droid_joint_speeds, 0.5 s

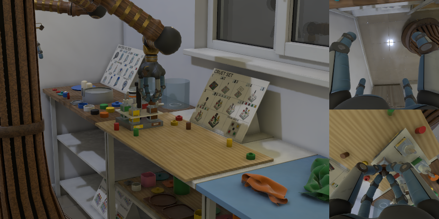R joints 32 55 -102 103 53 -87 -15, 550 -7 150, 1 0 -100, 0 100 0, 24, tips 0 -21 179, 22 -1 179, 1 22 179, -22 2 178. L joints 21 68 101 130 -66 -96 -21, 110 655 309, 0 0 -100, 66 -75 0, 195, tips 0 110 179, 110 0 179, 0 -110 179, -110 0 179. Torso joints 560. Base. Camera -548 -2062 698, 48 84 -25, 87 -49 0

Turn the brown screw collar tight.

[0.03, -0.09, 0.09, 0.02, -0.06, -0.11, 0.44, 0.87, 0.000, -0.002, 0.000, 0.000, 0.000, 0.000, -0.002, 0.000, 0.000, -0.002, 0.001, 0.000, 0.00, 0.00, 0.00, 0.00, 0.00, 0.00, 0.00, 0.00, 0.000, 0.000, 0.000, 0.000, 0.000, 0.000, 0.000, 0.000, 0.000, 0.000, 0.000, 0.000, 0.001, 0.000, 0.000, 0.000]
